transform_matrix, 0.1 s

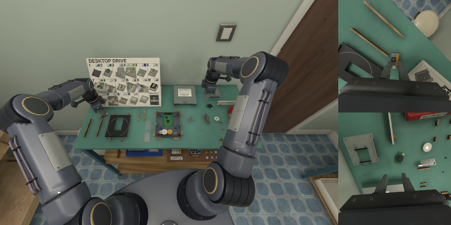R 551 -393 86, 0 1 -100, -95 30 0, 39. L 621 253 40, 0 1 -100, 94 34 0, 19. Base. Head -15 54. Camera 44 -19 724, 56 -15 -82, -26 -97 0
right matrix: -0.299 -0.954 -0.002 0.551 -0.954 0.299 0.008 -0.393 -0.007 0.005 -1.000 0.086; gripper: 0.039
left matrix: -0.339 0.941 0.000 0.621 0.941 0.339 0.006 0.253 0.006 0.002 -1.000 0.040; gripper: 0.019
base: 0.000 0.000 0.000
head: -0.259 0.950

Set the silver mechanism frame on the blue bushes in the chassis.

right matrix: -0.274 -0.962 -0.006 0.578 -0.962 0.274 0.000 -0.442 0.002 0.006 -1.000 0.086
left matrix: -0.339 0.941 -0.001 0.621 0.941 0.339 0.006 0.253 0.006 0.001 -1.000 0.039
